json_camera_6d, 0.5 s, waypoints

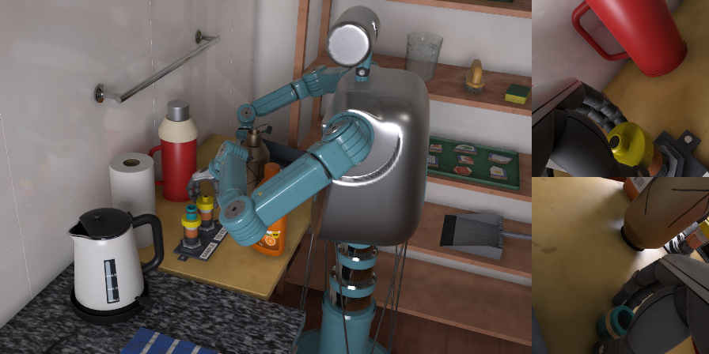R -69 4 2119, -5 88 48, -5 48 -88, 44, tips 15 17 125, 21 76 125, 4 76 126. L -179 70 1804, -3 85 52, 86 29 -42, 50, tips 15 -14 124, 21 -77 125, 4 -79 125. Base. Camera 1849, 5 -88 -48
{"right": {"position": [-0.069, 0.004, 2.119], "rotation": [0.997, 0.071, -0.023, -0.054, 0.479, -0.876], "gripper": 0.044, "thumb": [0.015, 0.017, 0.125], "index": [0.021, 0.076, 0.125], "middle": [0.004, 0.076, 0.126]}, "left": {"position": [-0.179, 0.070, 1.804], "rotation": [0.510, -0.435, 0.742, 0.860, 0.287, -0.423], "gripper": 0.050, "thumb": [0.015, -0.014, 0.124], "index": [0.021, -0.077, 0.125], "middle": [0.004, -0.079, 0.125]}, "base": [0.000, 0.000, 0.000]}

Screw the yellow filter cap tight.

{"right": {"position": [-0.069, 0.004, 2.119], "rotation": [0.997, 0.071, -0.024, -0.056, 0.478, -0.877], "gripper": 0.044, "thumb": [0.015, 0.017, 0.125], "index": [0.021, 0.076, 0.125], "middle": [0.004, 0.076, 0.125]}, "left": {"position": [-0.176, 0.072, 1.804], "rotation": [0.850, -0.258, 0.459, 0.527, 0.431, -0.733], "gripper": 0.034, "thumb": [0.017, -0.037, 0.120], "index": [0.021, -0.062, 0.123], "middle": [0.004, -0.070, 0.123]}, "base": [0.000, 0.000, 0.000]}
